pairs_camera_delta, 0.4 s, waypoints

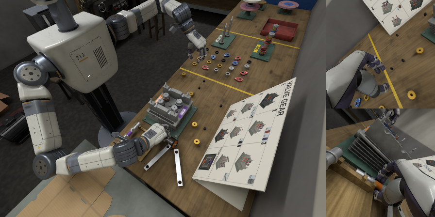R -5 124 698, 39 37 85, 53 -84 12, 26, tips 14 26 124, 23 68 125, 6 67 125, -10 40 66, -22 39 60. L 172 -268 833, 6 59 80, -80 -45 39, 33, tips 15 -23 125, 24 -71 126, 6 -70 125, -10 -40 66, -22 -39 60. Camera 657, -6 -59 -80

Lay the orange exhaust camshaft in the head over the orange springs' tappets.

R: position x=+0 y=+0 z=+2 rotation rx=+0.0 ry=+0.3 rz=+0.7 grip=-11 thumb thumb_x=+1 thumb_y=+6 thumb_z=+0 index index_x=+0 index_y=-6 index_z=+0 middle middle_x=+0 middle_y=-7 middle_z=+0 ring ring_x=+0 ring_y=+0 ring_z=+1 little little_x=+1 little_y=+0 little_z=+0 | L: position x=+0 y=+1 z=+0 rotation rx=+0.0 ry=+0.2 rz=+0.4 grip=+1 thumb thumb_x=+0 thumb_y=+0 thumb_z=+0 index index_x=+0 index_y=+0 index_z=+0 middle middle_x=+0 middle_y=+0 middle_z=+0 ring ring_x=+0 ring_y=+0 ring_z=+0 little little_x=+1 little_y=+0 little_z=-1
